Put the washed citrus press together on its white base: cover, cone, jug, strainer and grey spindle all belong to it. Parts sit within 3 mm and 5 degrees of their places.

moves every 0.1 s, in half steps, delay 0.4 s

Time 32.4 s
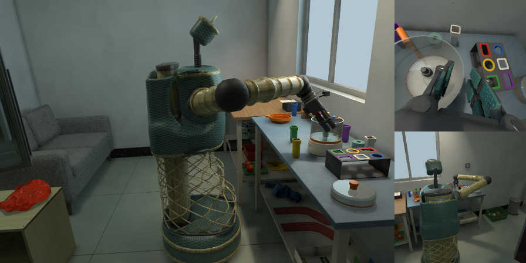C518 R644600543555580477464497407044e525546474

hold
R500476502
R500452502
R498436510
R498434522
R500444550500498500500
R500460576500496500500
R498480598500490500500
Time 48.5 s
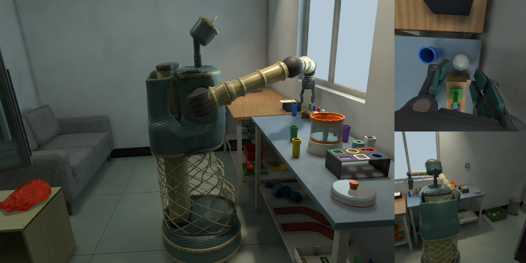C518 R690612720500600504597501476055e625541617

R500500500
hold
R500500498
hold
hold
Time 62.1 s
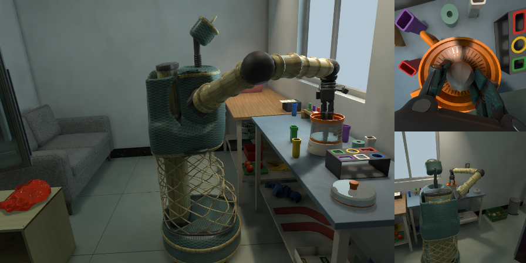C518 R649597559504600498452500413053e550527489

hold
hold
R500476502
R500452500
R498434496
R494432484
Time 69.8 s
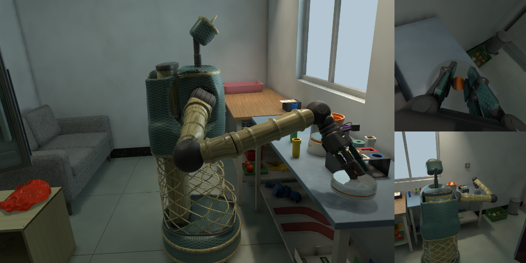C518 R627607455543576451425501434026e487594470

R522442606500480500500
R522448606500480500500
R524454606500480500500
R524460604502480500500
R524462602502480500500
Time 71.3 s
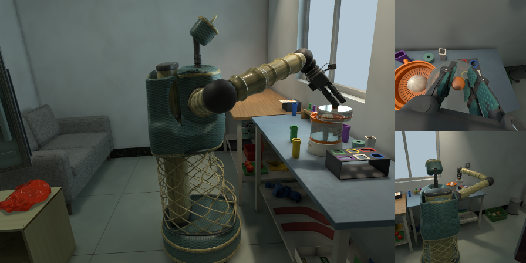C518 R645567536561576478466500406026e517542474

R512512556e536476520
R506518528
R502514508
R500508502
hold
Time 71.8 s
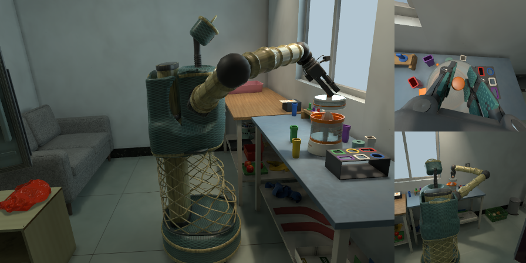C518 R650563557563576483474500404026e528527481

hold
hold
hold
hold
hold
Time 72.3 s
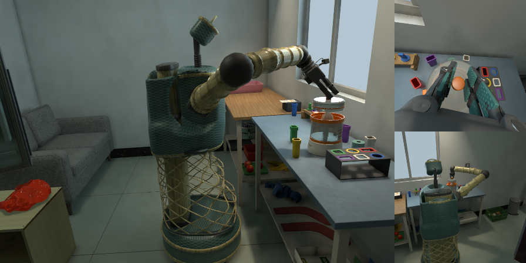C518 R651566559563576483474500403026e531527482

R500500498
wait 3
R498508500
R498518500
R500526500
R500530500
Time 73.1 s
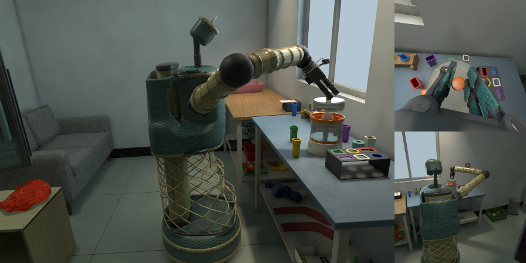C518 R651566559563576483474500403026e531527482

R500534500
R498534502
R500530502
R500522502
R500516500
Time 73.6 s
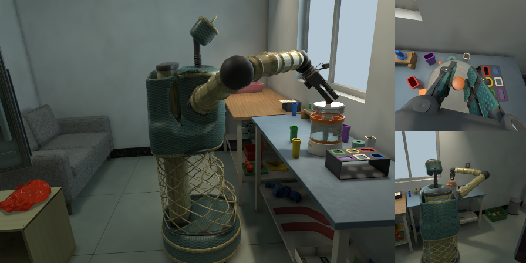C518 R651573558563576483474500404026e531529481

R500512498
R498512496
hold
R498510496
R500496498
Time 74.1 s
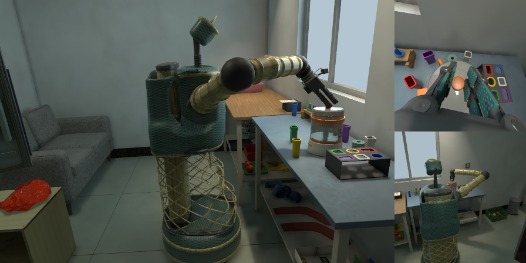C518 R651577559564575483474500403026e532531481

R500484500
R498478500
R498482504
hold
R502498502
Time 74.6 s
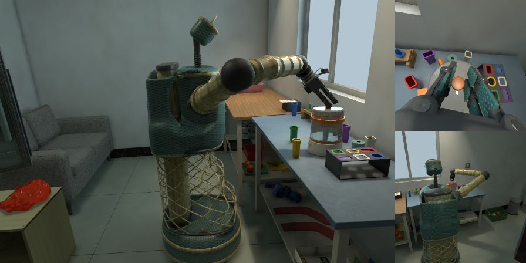C518 R651576558563576483474501403026e531530481

hold
hold
hold
R500498500510500498500
R500500496518500498500
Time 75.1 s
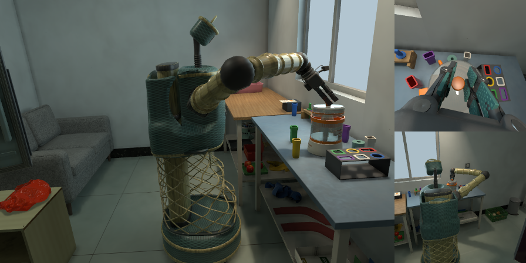C518 R651574558563576483474500403026e531529481

hold
R500500498504498498500
hold
R500498504500500500500
hold
R500500500
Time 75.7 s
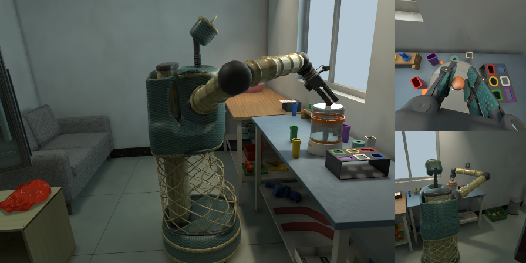C518 R651574558564576490474509404026e528533479

hold
hold
R500504502
R500508502
R500510502
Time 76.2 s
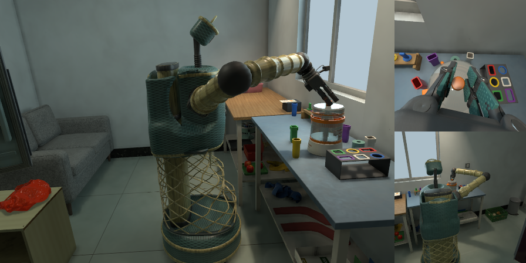C518 R651574558564576490474509404026e528533479

R498510500
R498510502
R500510502
R500510502
R500510502
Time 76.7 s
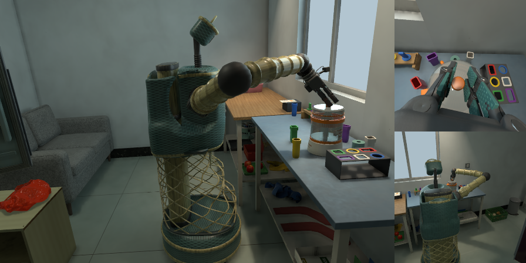C518 R651575558564576490474509404026e528534479

hold
hold
hold
R500500500500500500540
R500500500500500500540
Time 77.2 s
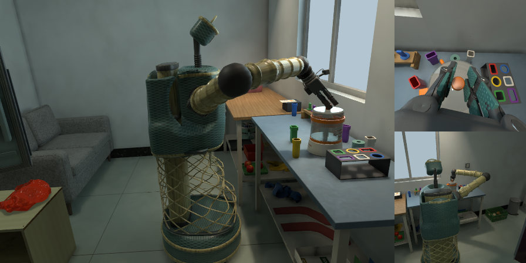C518 R651578558565576490474509404026e529535478

R500500500500500500540
R500500502498500500528
hold
hold
hold
hold
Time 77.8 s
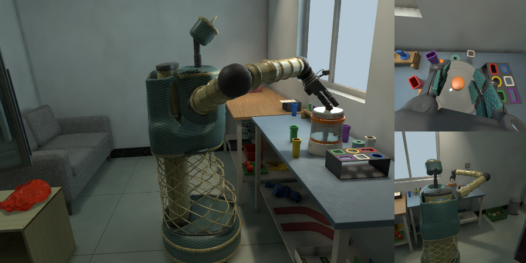C518 R651578558565576490474509404066e529535478

hold
hold
R496478502
R490454502
R472432506
R456422508
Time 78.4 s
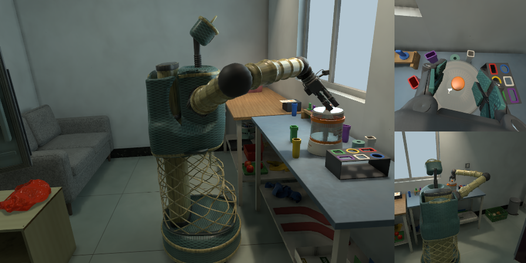C518 R651578558565576490474509404068e529535479

R448420508
R450428508
R458444508
R468458506
R482474504e496502498
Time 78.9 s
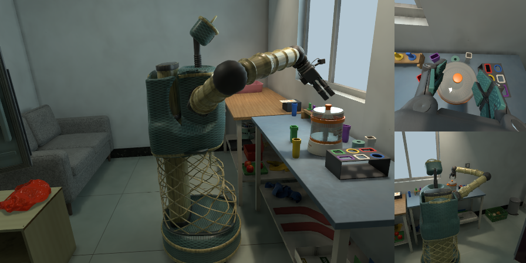C518 R643561559565575490475509404068e523532478

R492486502e500502498
R498496502
R498498500
R498500502
R500500502
